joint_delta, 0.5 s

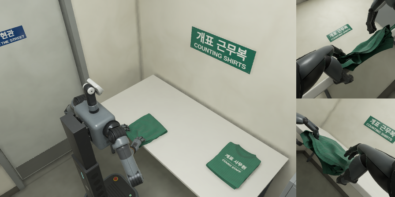R joints -14 53 -62 111 -88 -41 119, 329 -81 31, 53 20 -82, 78 28 57, 72, tips 17 2 124, 28 91 125, 6 91 125, -17 91 121. L joints -11 48 -57 88 -124 -55 157, 352 123 -7, 76 -29 -58, -54 22 -81, 55, tips 17 -11 124, 27 -82 125, 6 -82 125, -16 -83 121. Torso joints 734. Base. Camera -438 -1146 1668, 49 58 -65, 74 -67 -4

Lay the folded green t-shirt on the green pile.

R537469467398348422655500t500501500i500500500m500500500r500500500 L504495497488494490509499t500500500i500501500m500500500r500500500
